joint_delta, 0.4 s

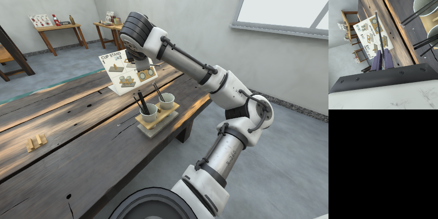R joints 62 99 -54 117 72 -89 -43, 771 -27 359, 78 -1 -63, -62 -12 -77, 9. Torso joints 546. Base. Camera 251 -18 563, 71 -15 -68, -21 -98 0

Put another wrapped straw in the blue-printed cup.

R575382629451603503601491 B500500500
